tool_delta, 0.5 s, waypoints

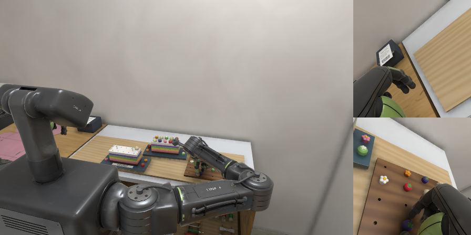R 117 646 808, -1 100 0, 59 0 80, 13, tips 15 27 124, 15 66 125, 6 44 74, -10 40 66, -22 40 59. L -579 524 915, 0 100 0, -26 0 -97, 69, tips 15 -5 124, 23 -89 125, 6 -88 125, -10 -40 66, -22 -39 60. Base. Camera 1536, 0 42 91, 100 -1 0

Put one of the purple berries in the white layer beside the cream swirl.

R500500501500500500492t500505500i500495500m500500500r500500500l500500500 L500500500500500500501t500500500i500500500m500500500r500500499l500500500 B500500500
